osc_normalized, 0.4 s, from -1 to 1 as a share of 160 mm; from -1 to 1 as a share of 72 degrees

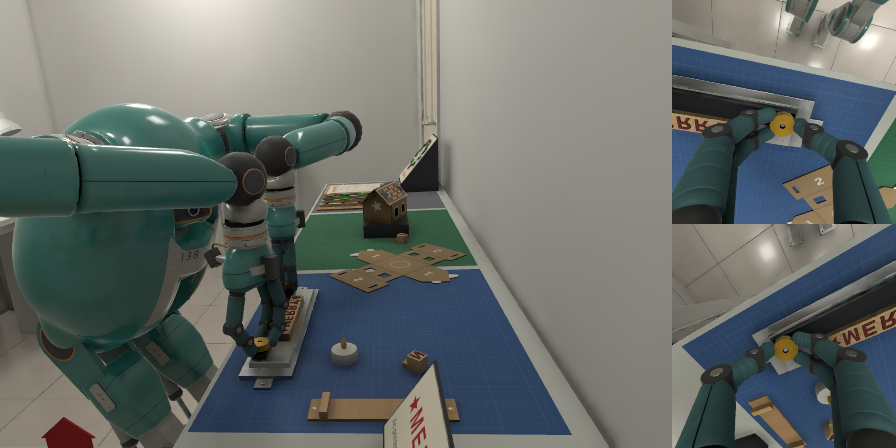R 401 -290 43, 0 0 -100, 26 97 0, 18, tips 0 -18 146, 12 17 146, -12 17 146. L 363 -66 44, 0 0 -100, -31 95 0, 17, tips 0 18 145, 12 -16 146, -12 -17 146. Base. Camera 691 -855 379, -27 93 -26, 96 26 -6

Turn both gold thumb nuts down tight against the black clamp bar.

[0.002, 0.000, 0.005, 0.001, 0.000, -0.006, 0.94, 0.000, -0.065, 0.022, 0.000, 0.034, 0.009, 0.000, 0.032, 0.008, -0.003, -0.003, -0.001, 0.000, 0.000, -0.173, 0.95, 0.000, 0.052, 0.017, 0.000, -0.031, 0.008, 0.000, -0.032, 0.009, 0.000, 0.000, 0.000]
